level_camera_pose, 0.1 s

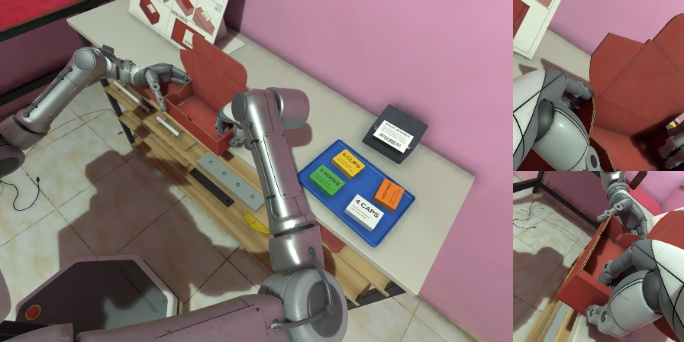R -17 581 459, -6 100 6, -74 -9 66, 4, tips 18 45 132, 25 65 134, 7 65 132, -11 45 62. L -162 571 600, 71 27 -65, -66 -5 -75, 104, tips 8 12 132, 24 -113 134, 7 -111 135, -11 -112 132. Base. Camera 1372, 7 84 53, 100 -9 0
R496645365494600506426491566004t500500500i500500500m500500500r500500500 L459643400571527435434495425104t500500500i500500500m500500500r500500500 B500500500

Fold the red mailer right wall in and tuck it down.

R495646365499600501426498567000t500523489i499491497m500494498r500500499 L460643400571527435434495425104t500497500m500498499r500499500
